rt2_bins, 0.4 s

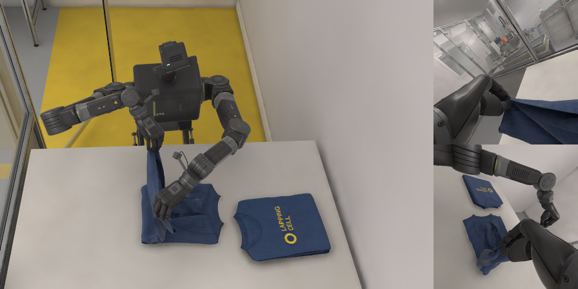R 380 -82 1059, 8 6 -99, 82 57 10, 0, tips 13 39 125, 22 52 126, 3 50 127, -12 47 121, -28 49 109. L 687 -104 1061, 21 -34 -92, -47 79 -40, 0, tips 15 -43 124, 19 -55 126, 6 -49 126, -13 -47 122, -27 -49 110. Base. Camera 1565 -170 2465, -63 17 -76, 18 98 8

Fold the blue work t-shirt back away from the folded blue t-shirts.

0 126 105 138 130 128 118 255 128 128 128 128 128 128 128 128 128 128 128 128 128 128 128 126 106 138 122 126 130 255 128 128 128 128 128 128 128 128 128 128 128 128 128 128 128 128 128 128
